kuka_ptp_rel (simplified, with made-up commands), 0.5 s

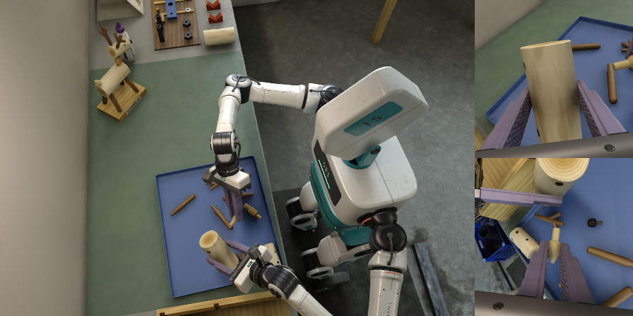R joints 92 24 -67 96 -76 82 41, 440 47 164, 0 54 -84, 54 -71 -46, 17. L joints 79 67 -67 122 -96 49 6, 517 139 141, 56 -60 -58, -76 -65 -6, 62. Torso joints 370. Base. Camera 510 427 1324, -9 -44 -89, -97 23 -1

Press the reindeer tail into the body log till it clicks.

R: PTP_REL {A1 -1.12, A2 -3.75, A3 3.51, A4 -13.73, A5 7.63, A6 3.19, A7 -10.15}
R: GRIP(0.1)
L: PTP_REL {A1 1.66, A2 0.74, A3 -0.39, A4 1.44, A5 -0.11, A6 1.59, A7 -7.79}
L: GRIP(52.4)
